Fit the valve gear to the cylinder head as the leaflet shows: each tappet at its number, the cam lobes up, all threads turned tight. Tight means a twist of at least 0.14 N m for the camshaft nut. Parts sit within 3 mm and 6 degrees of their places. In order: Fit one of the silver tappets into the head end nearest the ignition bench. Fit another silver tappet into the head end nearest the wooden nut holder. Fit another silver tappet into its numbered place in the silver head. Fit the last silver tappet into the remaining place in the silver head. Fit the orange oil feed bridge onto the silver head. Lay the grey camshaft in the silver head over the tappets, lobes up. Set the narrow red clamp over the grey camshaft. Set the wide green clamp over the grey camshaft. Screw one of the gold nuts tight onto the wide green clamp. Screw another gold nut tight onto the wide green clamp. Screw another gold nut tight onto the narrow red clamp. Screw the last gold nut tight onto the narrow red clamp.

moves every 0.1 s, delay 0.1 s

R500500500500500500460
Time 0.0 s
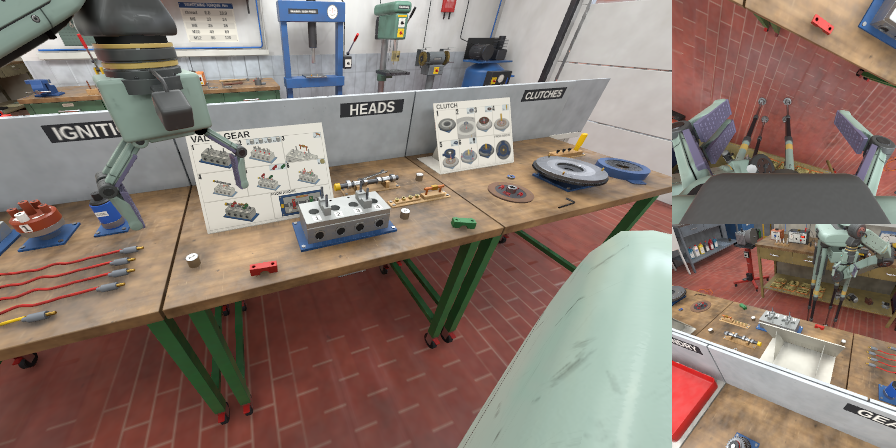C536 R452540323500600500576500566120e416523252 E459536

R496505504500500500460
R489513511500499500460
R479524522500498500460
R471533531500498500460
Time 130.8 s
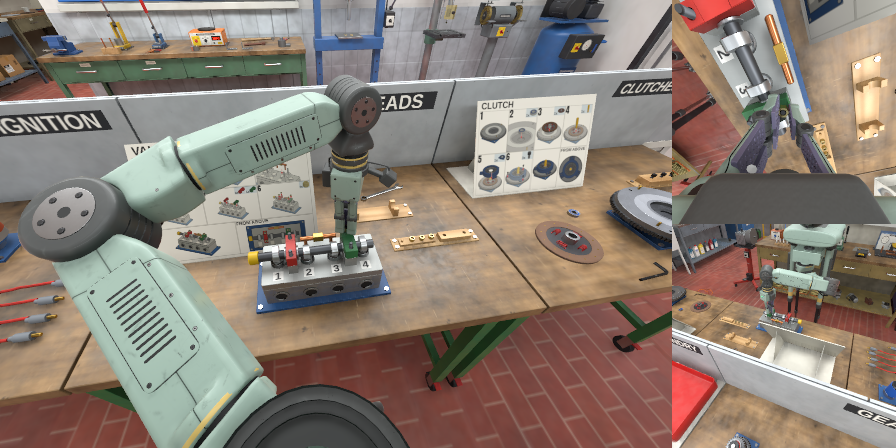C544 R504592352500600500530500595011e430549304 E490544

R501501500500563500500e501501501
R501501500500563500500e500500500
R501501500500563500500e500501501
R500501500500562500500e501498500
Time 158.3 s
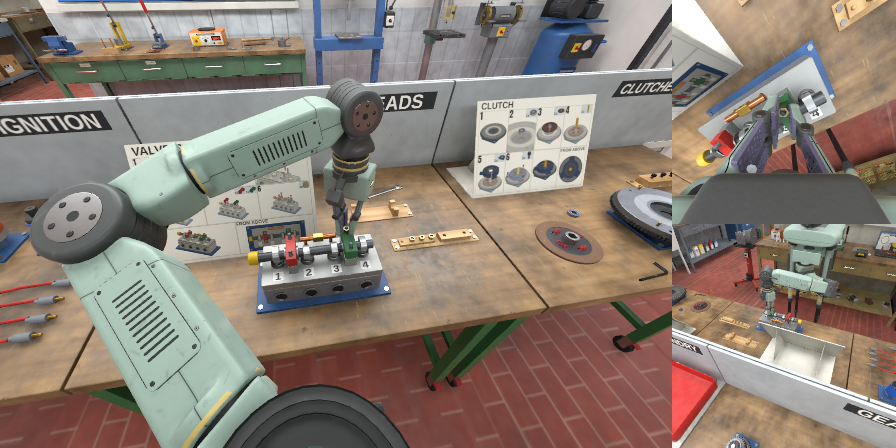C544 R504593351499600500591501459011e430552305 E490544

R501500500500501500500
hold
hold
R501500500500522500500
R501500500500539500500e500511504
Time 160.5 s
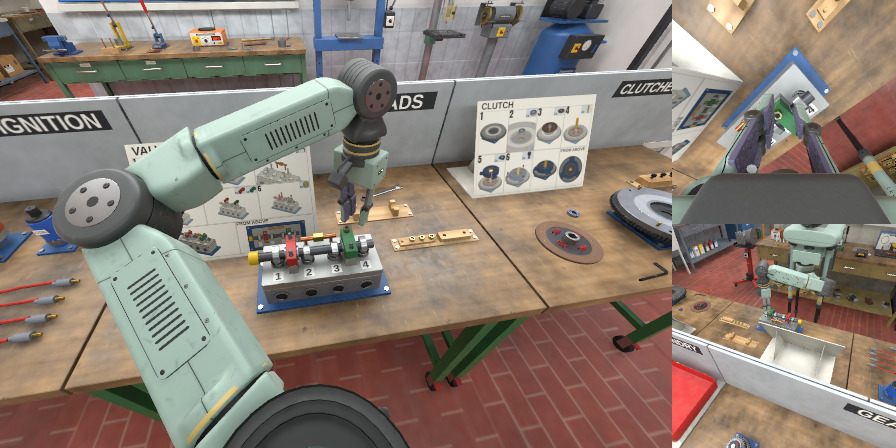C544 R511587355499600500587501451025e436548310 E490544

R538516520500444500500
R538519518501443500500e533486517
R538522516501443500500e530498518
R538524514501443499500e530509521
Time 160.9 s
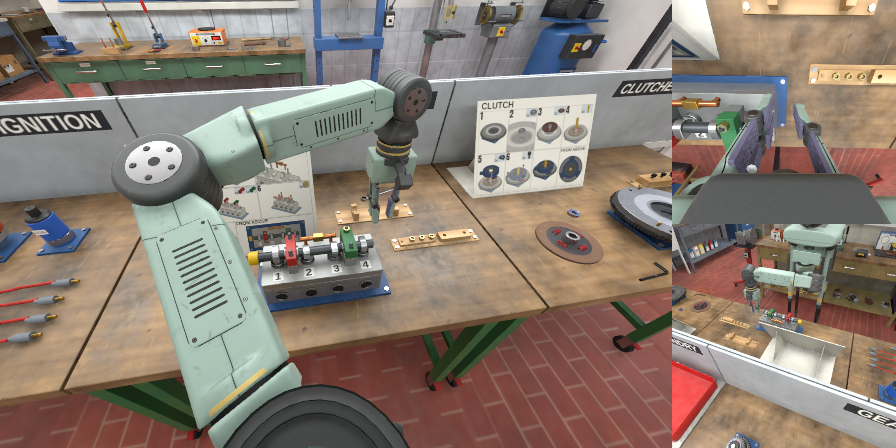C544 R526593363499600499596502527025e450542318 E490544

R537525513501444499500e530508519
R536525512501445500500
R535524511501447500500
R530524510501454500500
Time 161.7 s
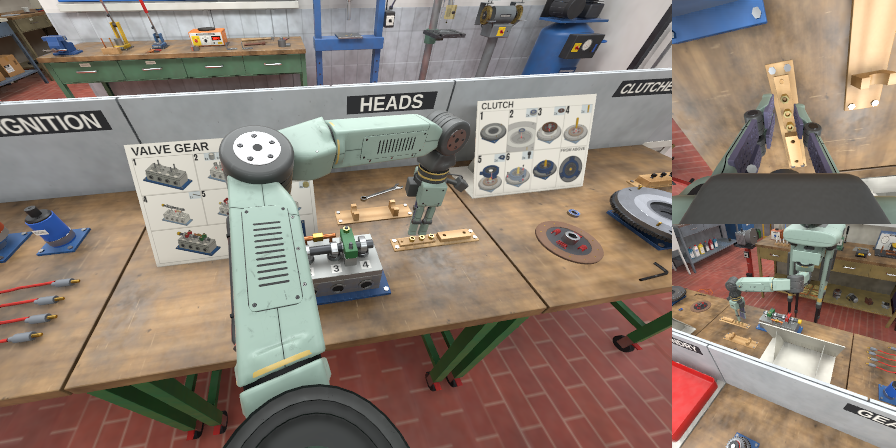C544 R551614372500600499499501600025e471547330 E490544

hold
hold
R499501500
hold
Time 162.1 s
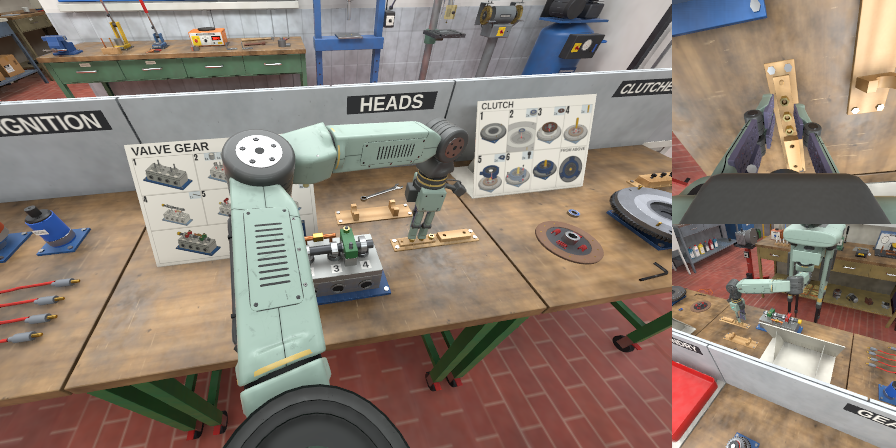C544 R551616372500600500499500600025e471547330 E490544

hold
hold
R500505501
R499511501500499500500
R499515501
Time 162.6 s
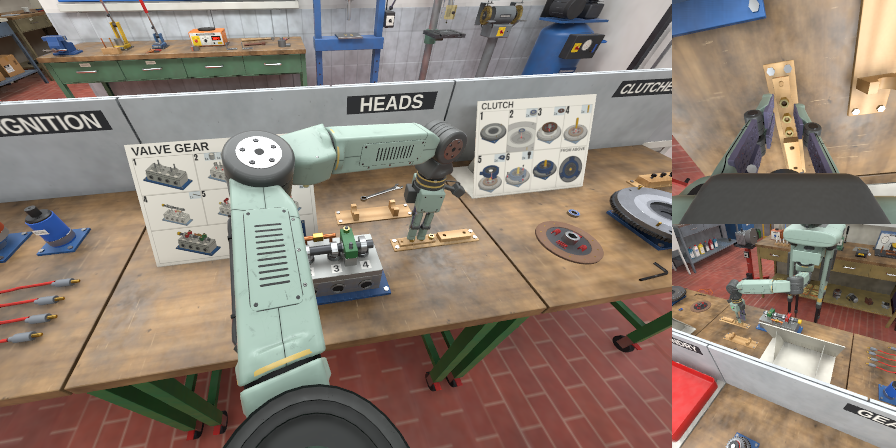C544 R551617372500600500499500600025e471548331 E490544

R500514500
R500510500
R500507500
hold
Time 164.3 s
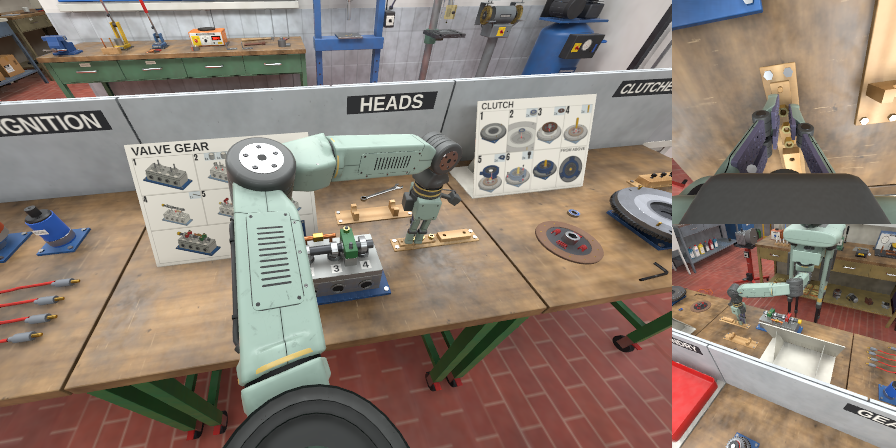C544 R551621372500600500499500600011e471550331 E490544

R490468495500481500500e490485492
R482467489500463500500e481487489
R476471485500450500500e474496489
R474476483499446500500e472498488
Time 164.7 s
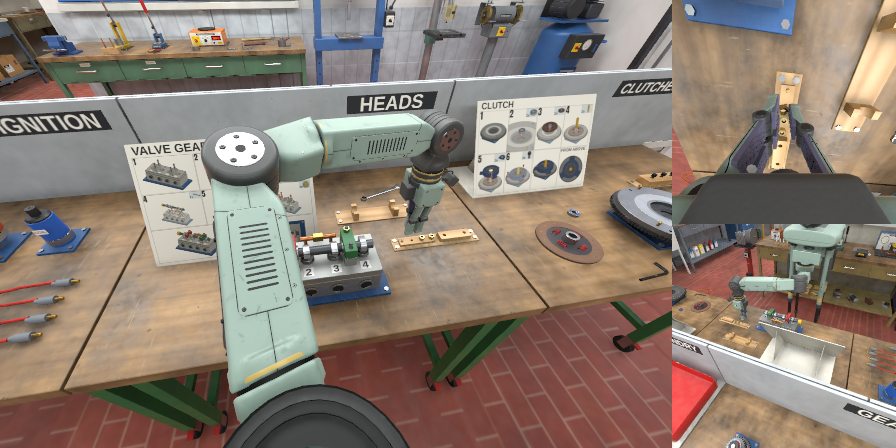C544 R546609369500600500463500593011e467545328 E490544

R473480482499444500500e472500487
R473481481499444500500e473495484
R473482479499444500500e473496483
R474482479499444500500e475494482
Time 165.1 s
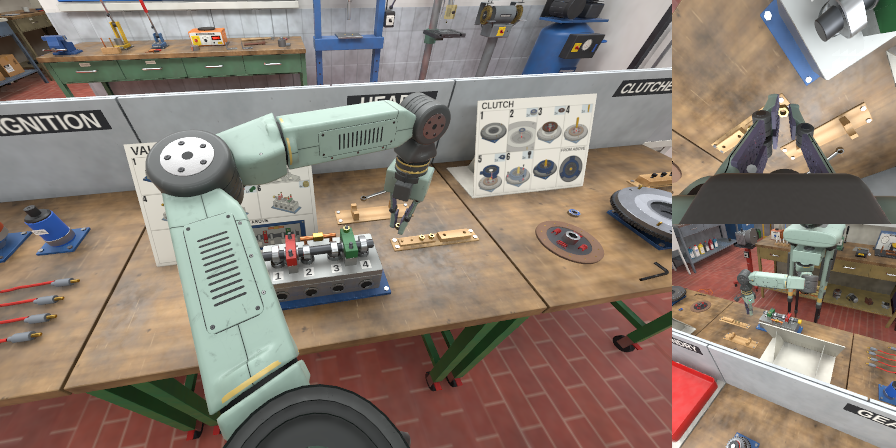C544 R533599360501600500404501529011e451543320 E490544

R473483478499443500500e475497482
R473483479499443501500e476490478
R474483479499444500500e478493479
R474483479499444500500e478490475
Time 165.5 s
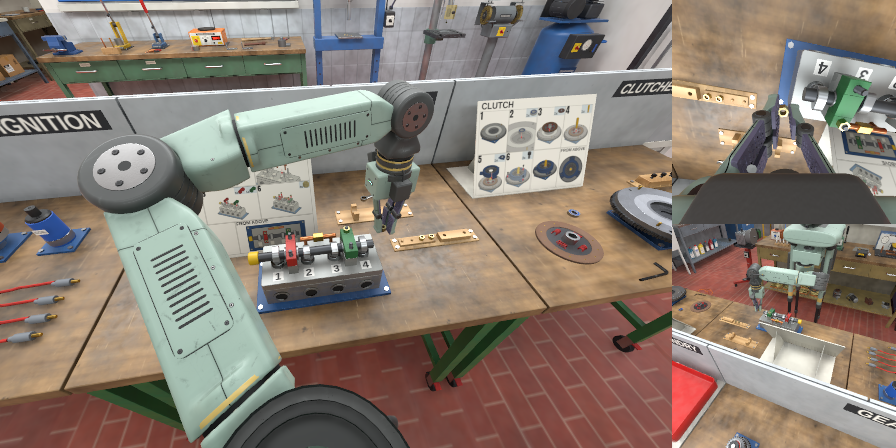C544 R523593352501600501409501458011e443541313 E490544

R474483478499444500500e478495476
R474482479499444500500e480491473
R475483480499447500500e483483468
R477487482499452501500e487478467
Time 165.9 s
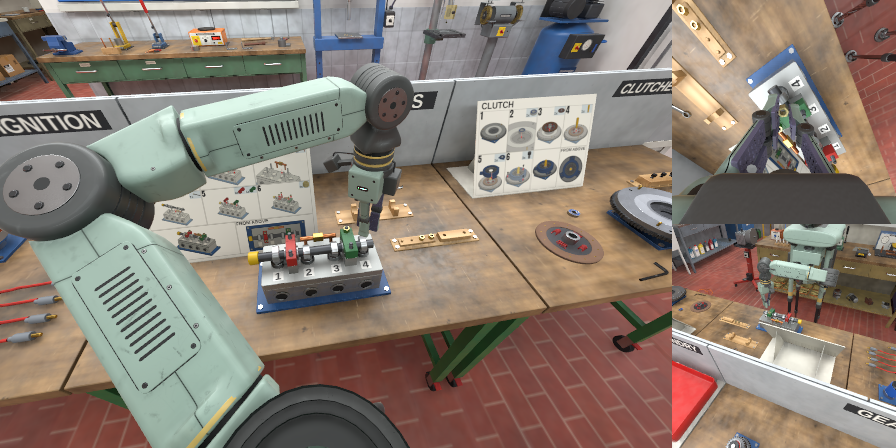C544 R512585343501600501468501405011e434538302 E490544

R485500487499467501500e490495483
R493512494500483500500e491513498
R497514499500493500500e494515504
R499508500
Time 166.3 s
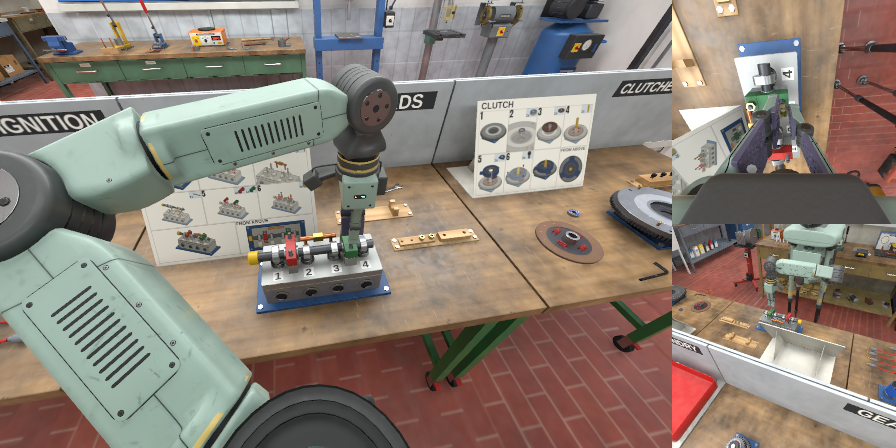C544 R507586339500600501509501400011e429535294 E490544

R500503500
hold
hold
R501500500
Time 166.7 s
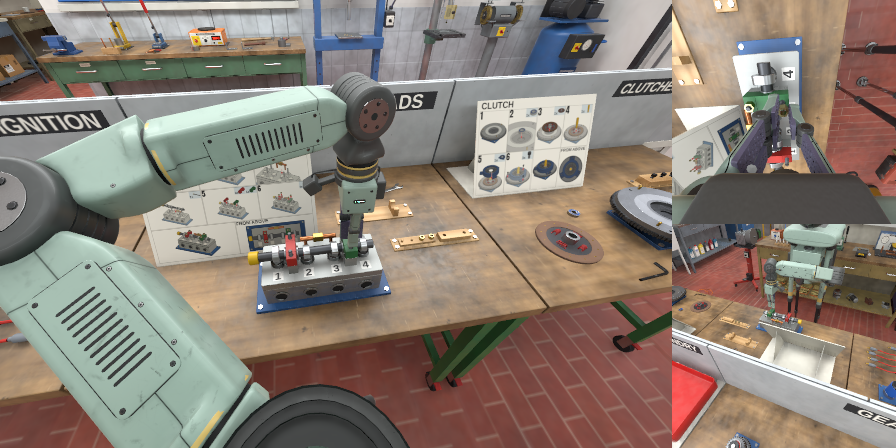C544 R506588339500600501509501400011e428537295 E490544

hold
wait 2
R499501501500499500500
R499503502500498500500
R499509501
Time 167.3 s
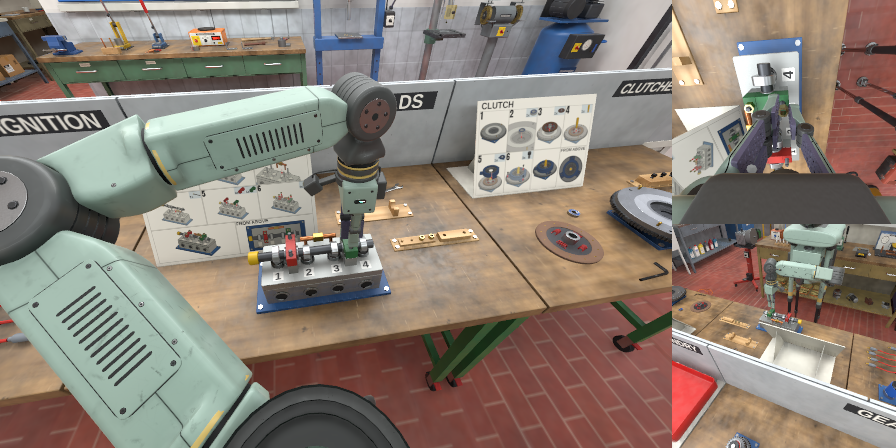C544 R506588339500600501510501400011e428537295 E490544

R500513500
R500510500
hold
hold
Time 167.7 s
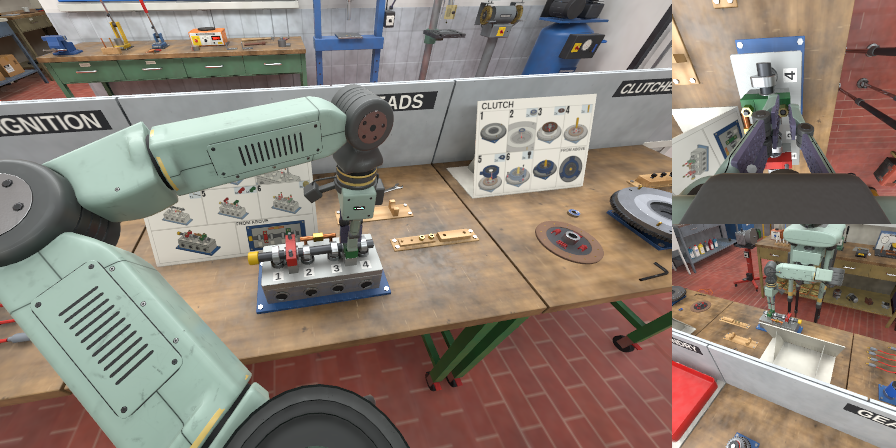C544 R506591339500600501511501401011e428538295 E490544

R500502500500525500500
R500502500500550500500
R500502501499561500500e497531515
R500502501499561500500e498522510
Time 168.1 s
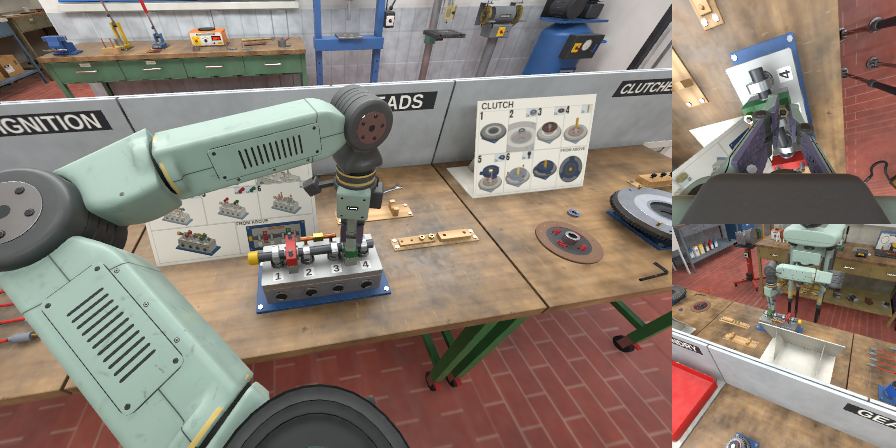C544 R506591339500600501467501405011e427546299 E490544

R500502501500563500500e499514506
R500502501500563500500e498503500
R500502501500563500500e500504502
R501502501500563500500e499501500
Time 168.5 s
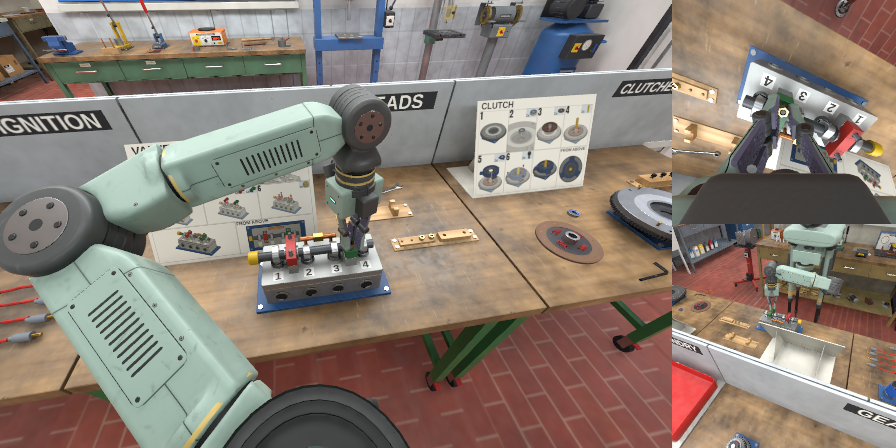C544 R506592339500600500406500466011e427549300 E490544

R501502501500563500500e500500500
R501501501499562500500e500501501
R501501501499563500500e501500501
R501501501500563500500e501502502
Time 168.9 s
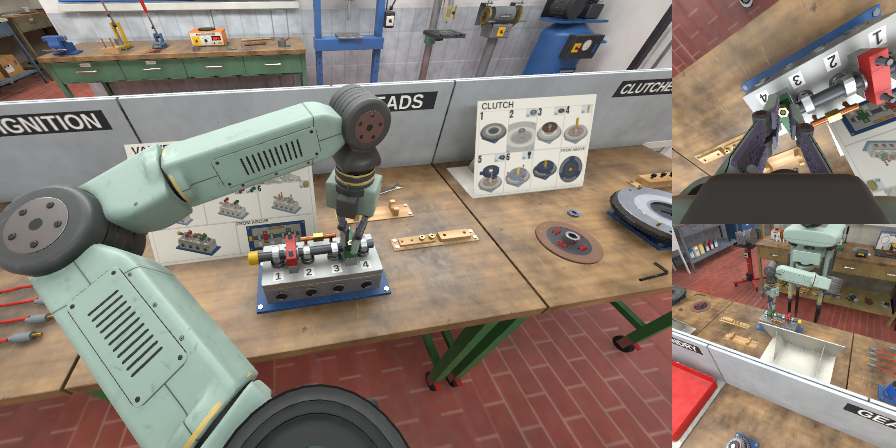C544 R506592340500600500410500543011e427549300 E490544

R501501501500562499500e500500500
R501501501500563500500e500501501
R501501500500563500500e501500501
R502501500499562500500e501499501
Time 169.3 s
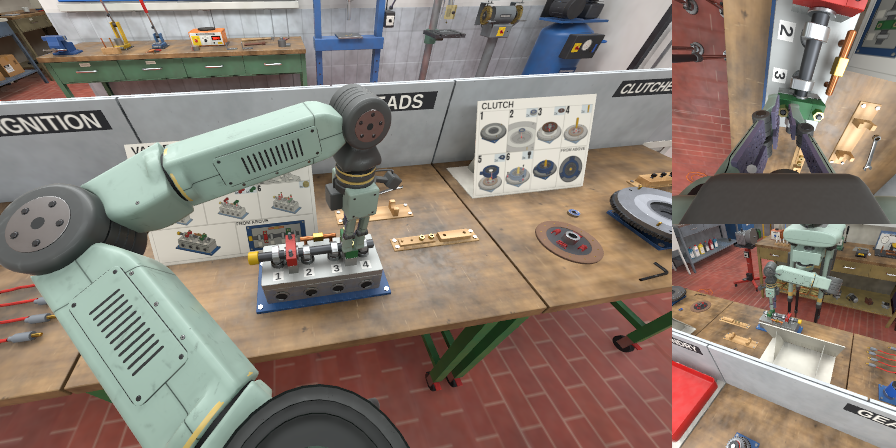C544 R506592340500600500488500599011e427549301 E490544

R501501500499563500500e501502502
R501501500500561500500e500499500
R501501500500561500500e500501501
R501501500499562500500e500499500
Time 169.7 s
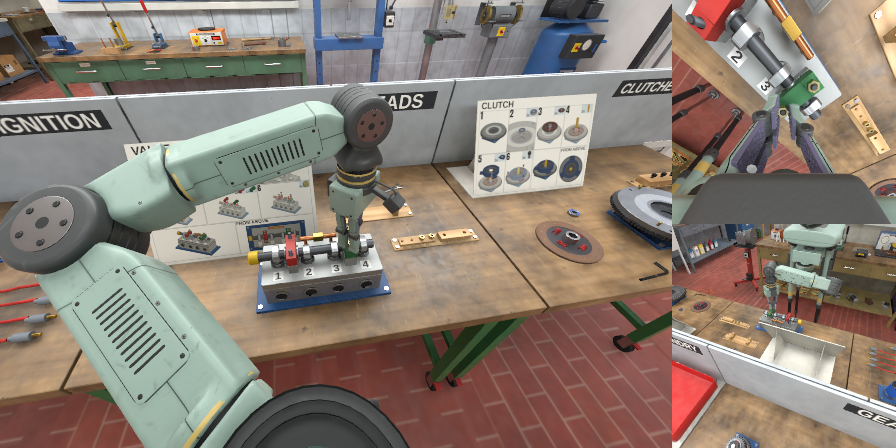C544 R506592340499600500571500570011e427549301 E490544

R501501500499561500500e500500500
R501501500500561500500e500502501
R501501500500563500500e499499499
R500501500500561500500e500503501
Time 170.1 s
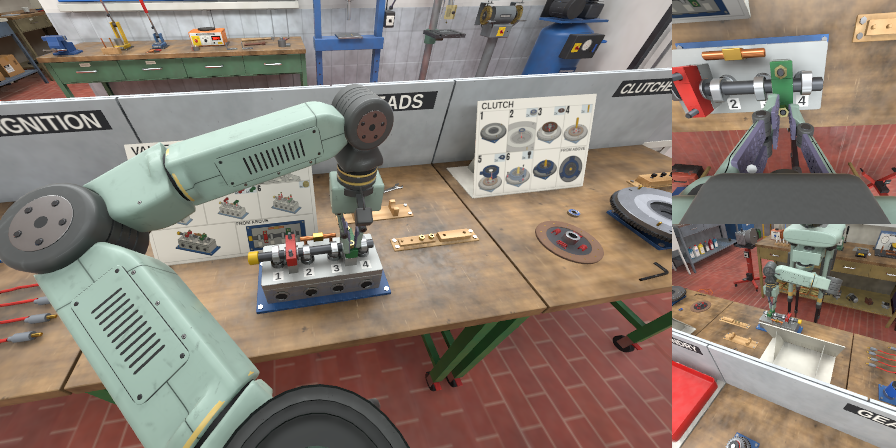C544 R506592340499600500599501490011e427549301 E490544

R500501500500563500500
R500501500500558500500
R500501500500538500500
hold
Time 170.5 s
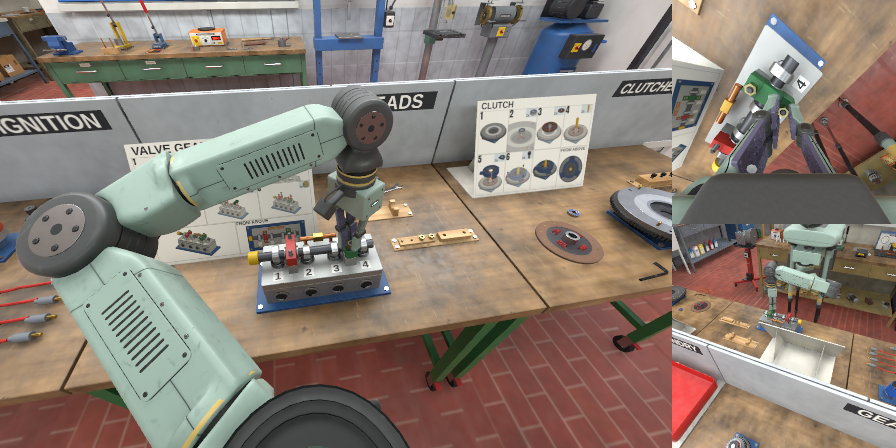C544 R506592339500600500559500419011e427556304 E490544

hold
R500501500500500500500
hold
R501501501500496500510
R501501501500475500500e499488495
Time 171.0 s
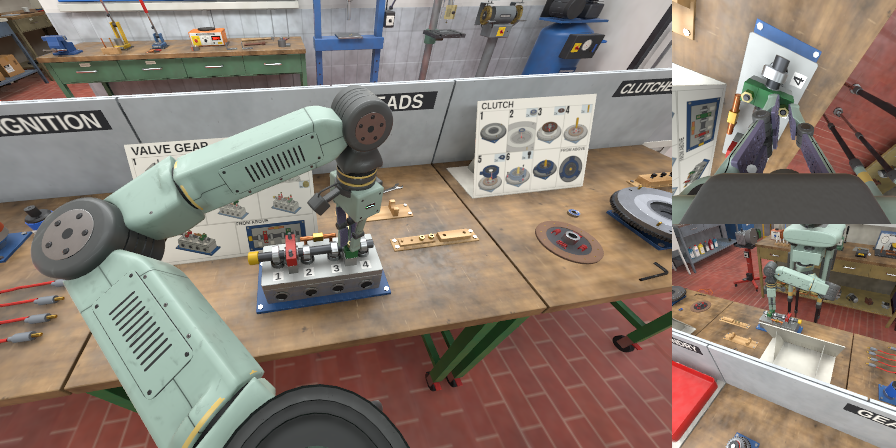C544 R506592339500600501554501416011e427556304 E490544

R501500501500452500500
R500499500500441500500
R500499500500438499500e500472486
R500500500500438500500
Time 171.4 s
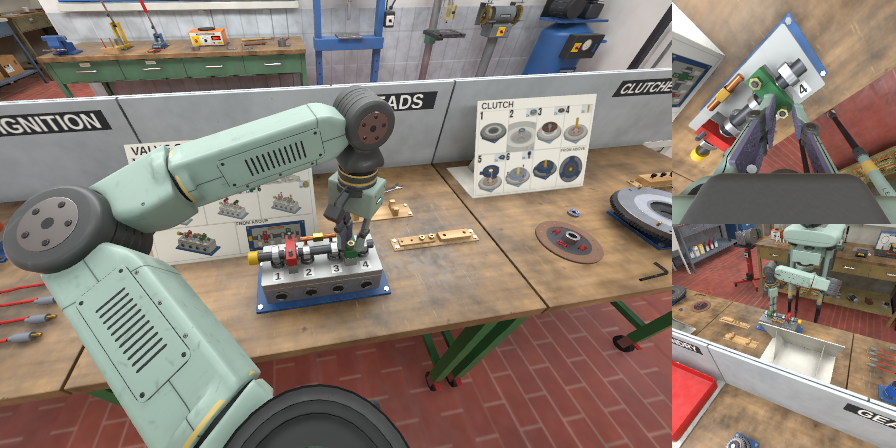C544 R507592340499600500591501458021e427549301 E490544

R500500500500438500500e501481490
R499500501501438500500e501489493
R499500501501438500500e499499498
R500499500500438500500e499502501
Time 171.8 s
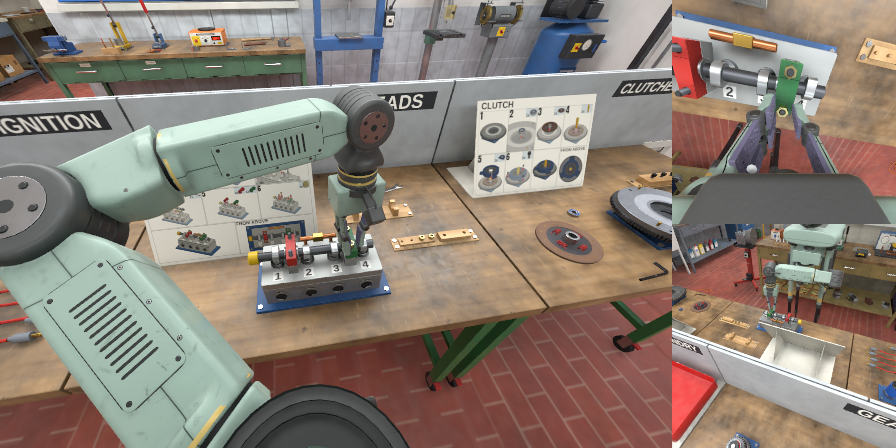C544 R506592340499600500589501545021e428540297 E490544

R500499500500438499500e499500499
R500500501500438500500e498501499
R499500500500439500500e499501499
R499500500500439500500e499501499
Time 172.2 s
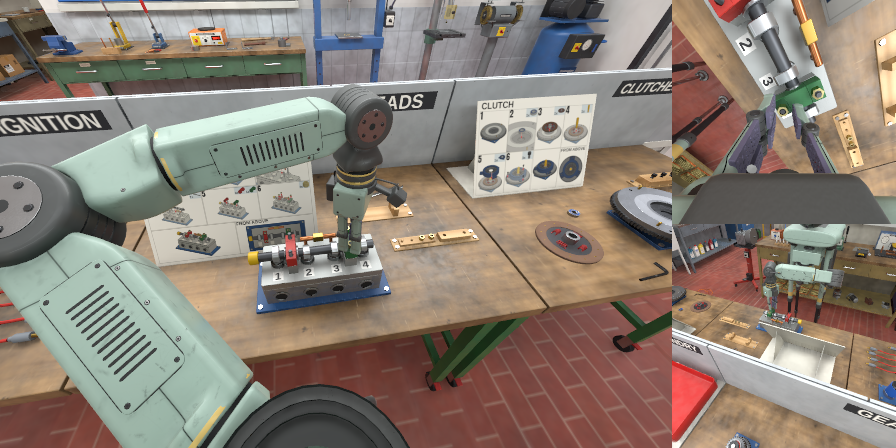C544 R506592340500600499520501598021e428540297 E490544

R499500500500439500500e499500499
R500500500500439500500e499499499
R500500500500438500500e499501499
R499500499500439500500e499500498
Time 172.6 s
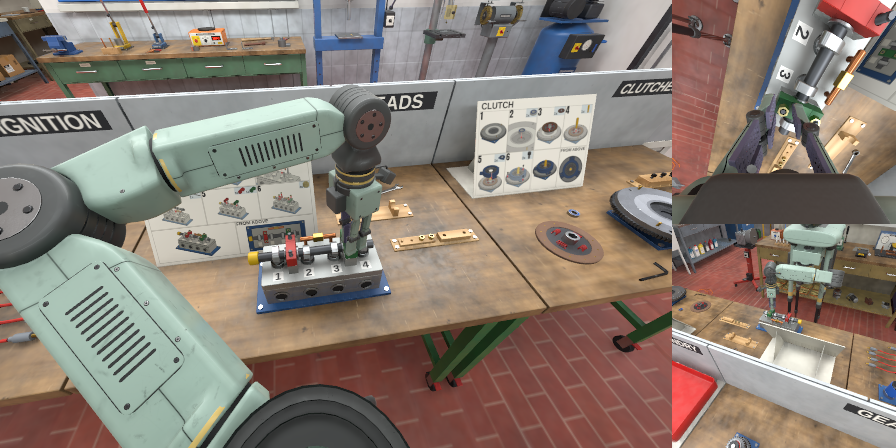C544 R506592340501600499436501577021e427540296 E490544

R499500499500437500500e500498498
R500499499500438500500e500501500
R501500499500438500500e501499500
R500500500500438500500e501498499
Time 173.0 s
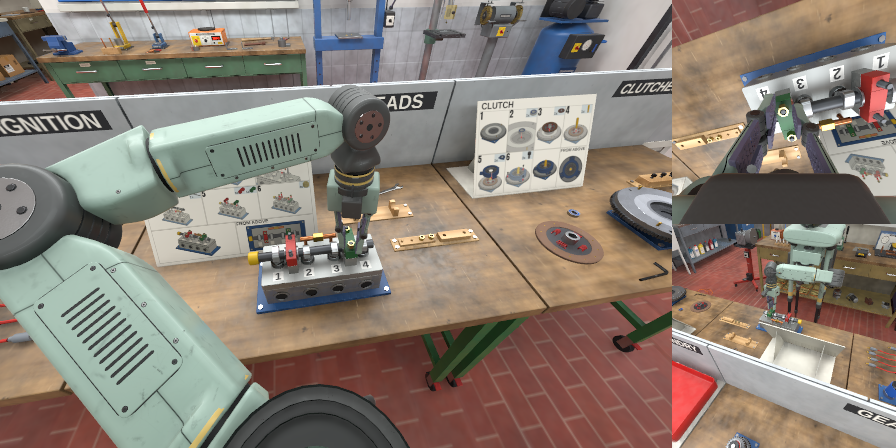C544 R506591339501600500401501487021e427540296 E490544

R500500500500439500500e500501501
R500500499500438500500e500504502
R501500499500438500500e501499501
R501500500500438500500
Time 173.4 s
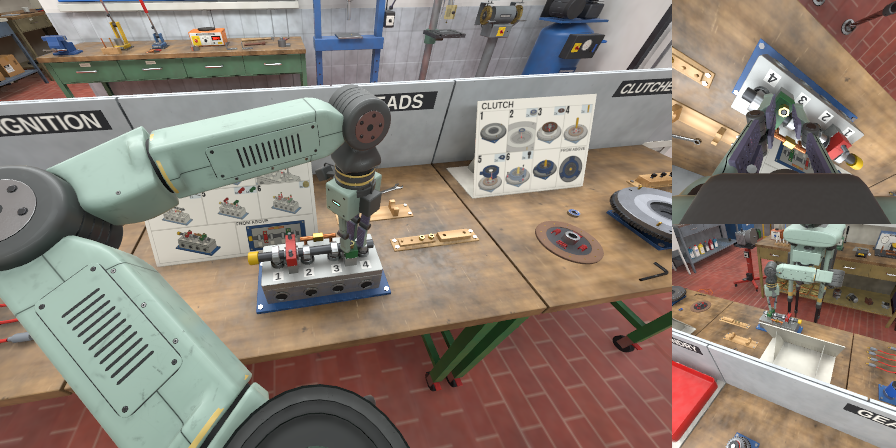C544 R506592339501600500439501421021e427540296 E490544

R500500500500442500500e504483493
R500500500500464500500
R500500500500486500500
hold
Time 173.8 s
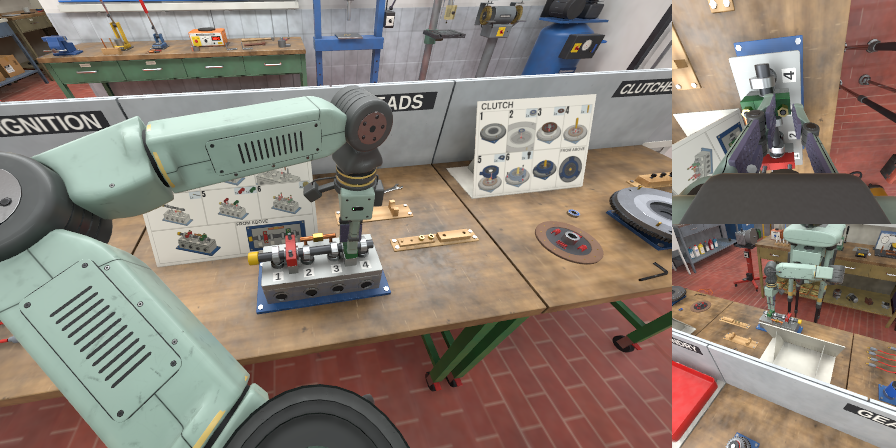C544 R506592339500600501509501400021e428535294 E490544

R500500500
R500500500500501500478
R500500500500505500500
R500500500500511500500e498510504
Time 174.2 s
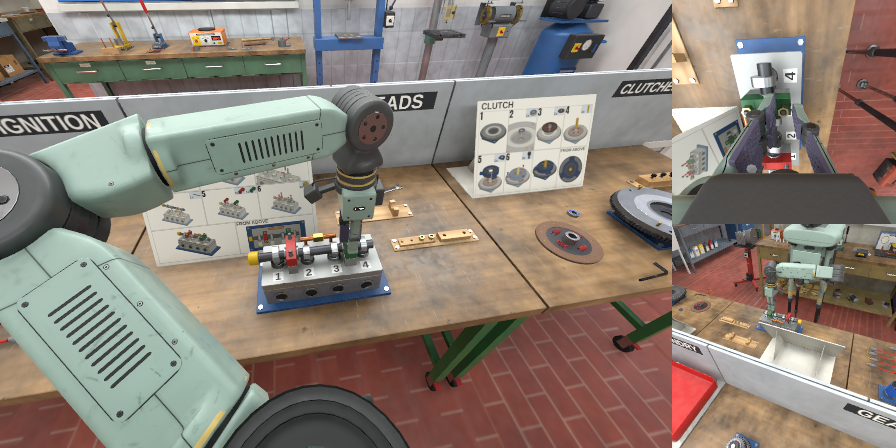C544 R506592339500600501512501401022e428535293 E490544

R500500500500530500500
R500500500499549500500
R500500500500559500500
R500500500500562500500e497531515
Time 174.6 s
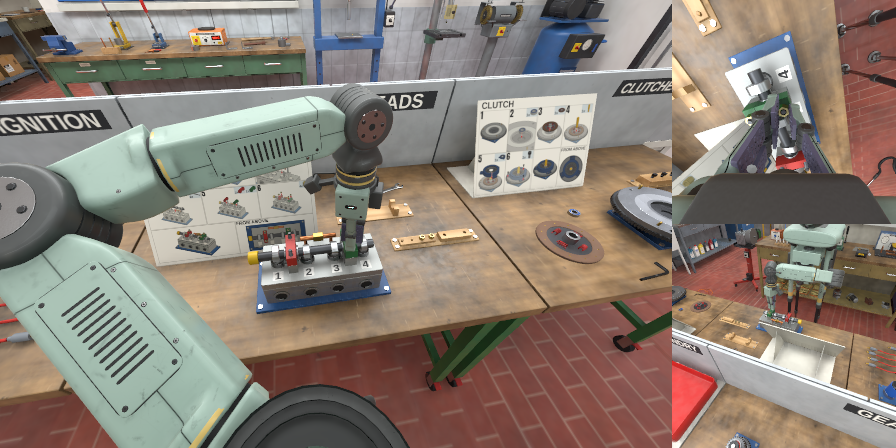C544 R506591339500600500472500404012e427541296 E490544

R500500501500561500500e499518509
R500500501499562500500e500505503
R500500501500560500500e500499499
R500500501500561500500e500498499
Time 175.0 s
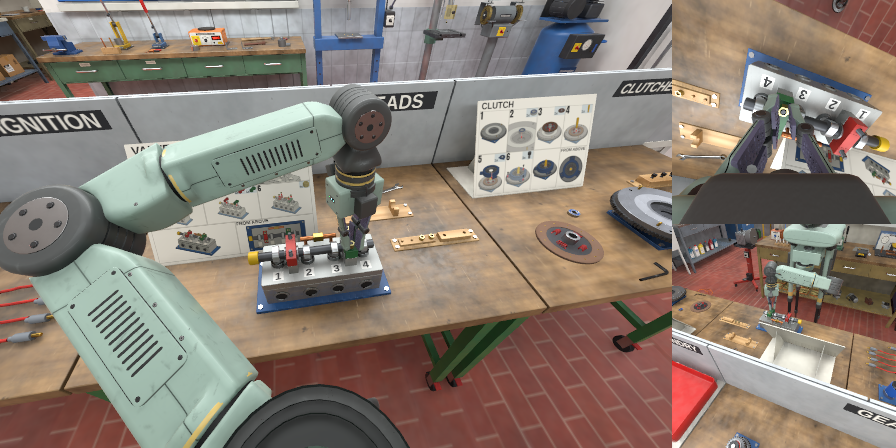C544 R506592339500600500404500472011e427549300 E490544

R500500501500561500500e500502501
R501501501500560500500e500498500
R501501501500562500500e500501501
R501501501500562500500e500499500
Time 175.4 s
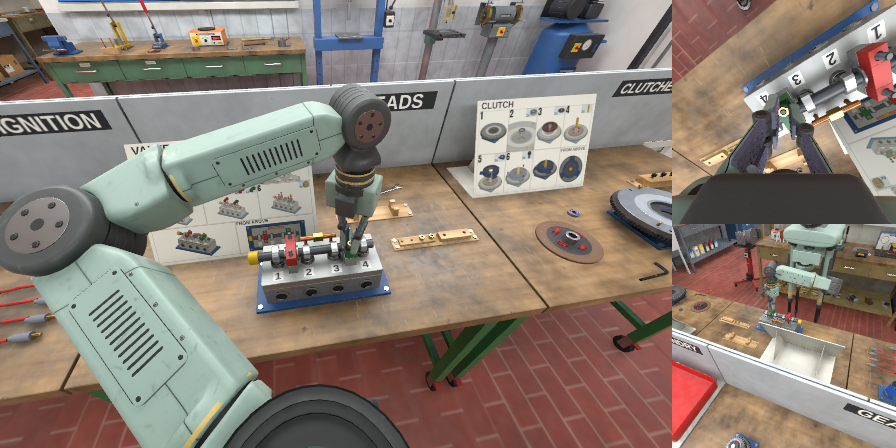C544 R506592340500600500412500547011e427549300 E490544

R501501501499560500500e500499500
R501501501500560500500e501500501
R501501501500561500500e501498500
R501501501500562500500e501502502
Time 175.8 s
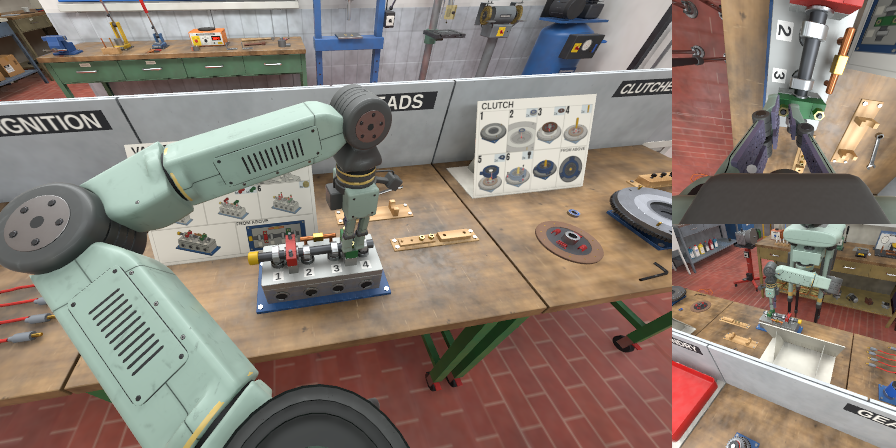C544 R506592340500600500480500598011e427548300 E490544

R501501500500560500500e501500501
R501501500499562500500e500501501
R501501500500561500500e501500501
R501501500500560500500e501498500
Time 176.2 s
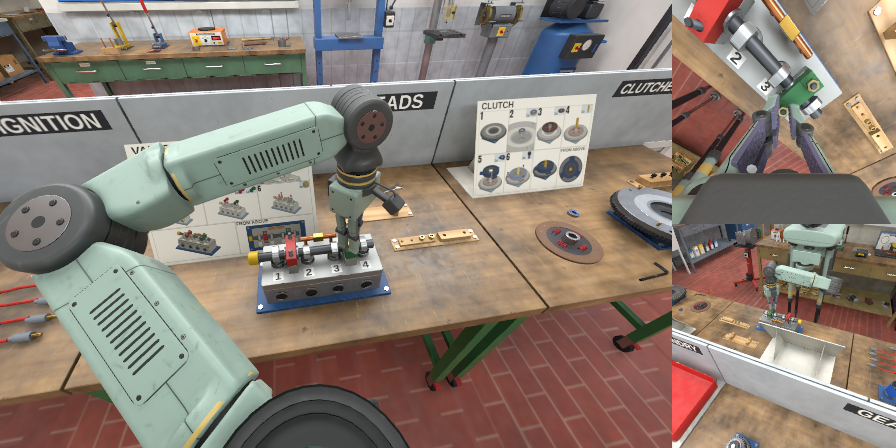C544 R506592340500600500564500576011e427548301 E490544

R501501500500561500500e500502501
R501501500500562500500e500499499
R501501500500562500500e500505502
R501501500500560500500e500502501
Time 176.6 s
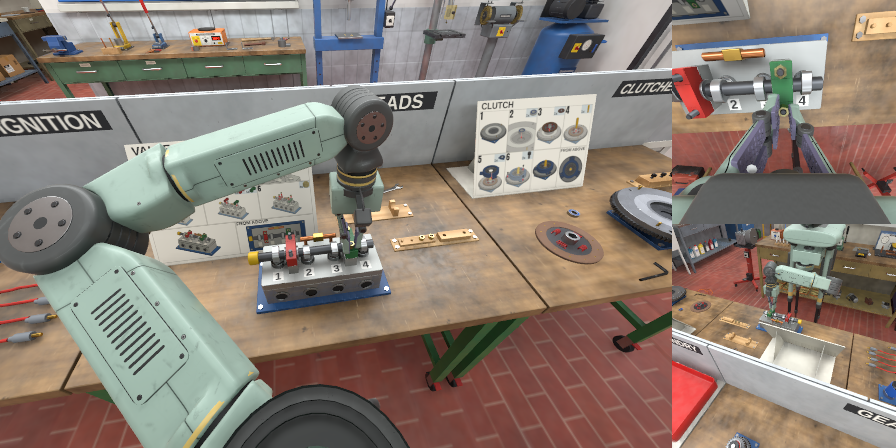C544 R506592339500600500600500498011e427548300 E490544

R500501500500560500500e500505502
R500501500500558500500
R500501500500537500500
R501500500500514500500
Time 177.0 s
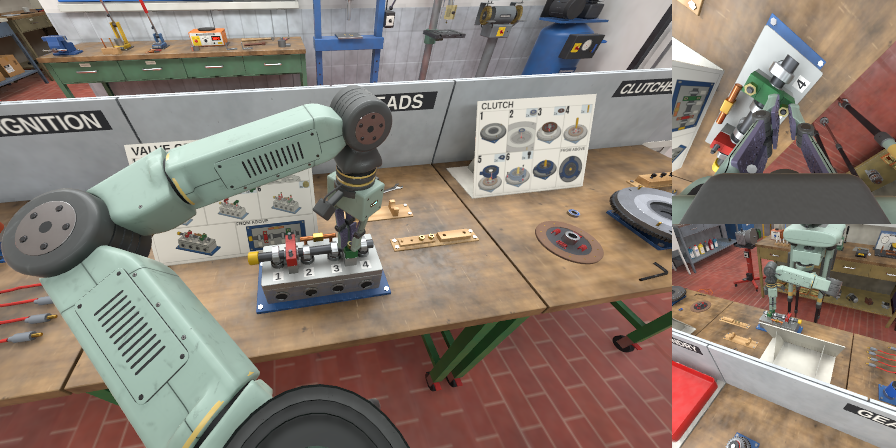C544 R506592339500600500558500419011e427553302 E490544

hold
hold
R501500500500475500510
R501500501500450500500
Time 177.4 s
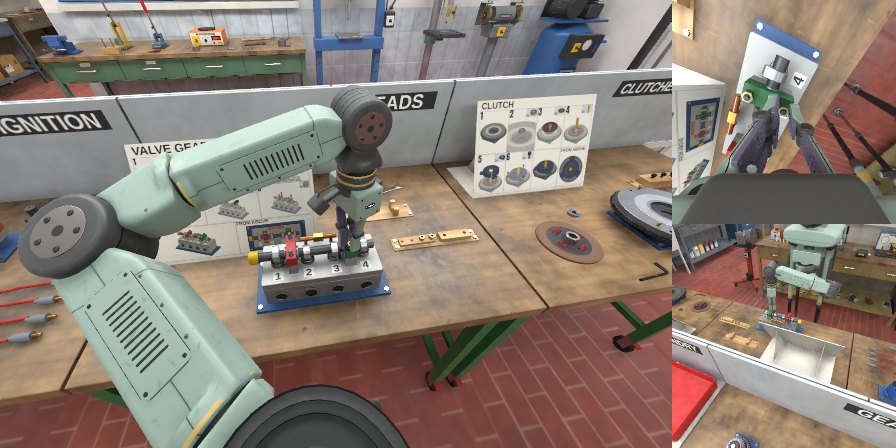C544 R506592339500600500554500416011e427553303 E490544

R501500501500439500500e501471487
R500500500500439500500
R499500500500438500500e502478489
R500500501500438500500e501488494
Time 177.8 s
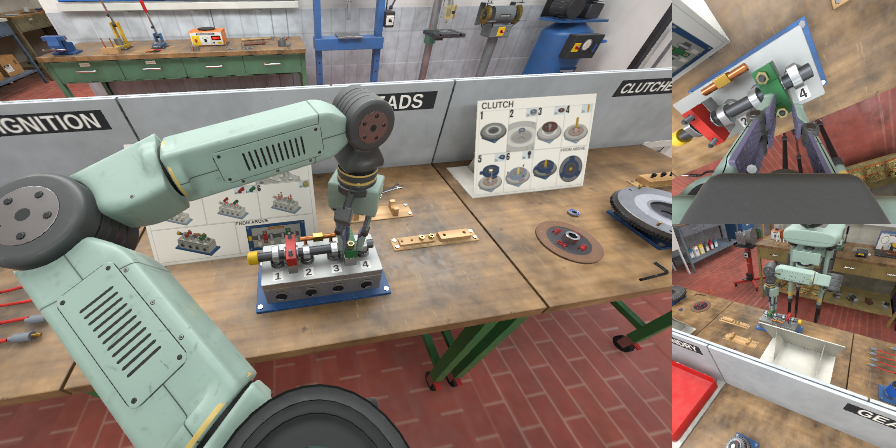C544 R507592339499600500598501479022e428543298 E490544

R500500501500437500500e500498499
R500500501501438500500e499501500
R500500500501439500500e499501500
R500500500500439500500e499501500
